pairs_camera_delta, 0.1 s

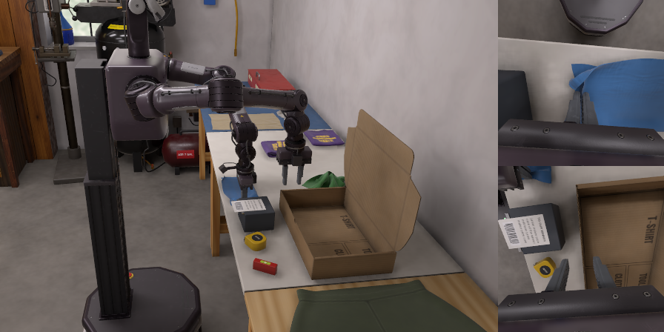R 148 51 1545, -4 90 43, 98 -4 17, 40. L -20 132 1768, -3 90 44, -16 -44 88, 2. Base. Camera 902, 4 -90 -43

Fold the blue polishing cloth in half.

R: position x=+0 y=+0 z=+0 | L: position x=+0 y=+1 z=+2 rotation rx=+0.1 ry=+0.0 rz=+0.0 grip=-2 | base forward=+0 left=+0 turn_left=+0.0
